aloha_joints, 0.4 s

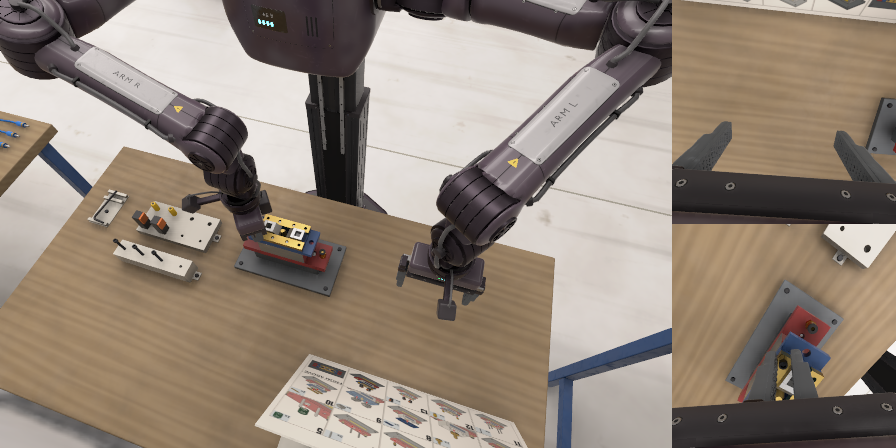R joints 92 14 -109 101 -72 -2 49, 401 -8 150, 0 -1 -100, -80 -61 1, 14. L joints 111 69 -129 108 -70 1 -53, 423 361 172, 0 0 -100, 1 -100 0, 110. Torso joints 873. Base. Camera 709 287 857, -46 -18 -87, -31 95 -3
[1.940, 1.202, -2.247, 1.880, -1.216, 0.024, -0.927, 1.00, 1.605, 0.238, -1.905, 1.761, -1.248, -0.029, 0.860, 0.13, 0.873, 0.000, 0.000, 0.000]

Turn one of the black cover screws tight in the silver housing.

[1.945, 1.205, -2.245, 1.882, -1.222, 0.026, -0.927, 1.00, 1.700, 0.184, -2.004, 1.760, -1.154, 0.046, 0.121, 0.13, 0.871, 0.000, 0.000, 0.000]
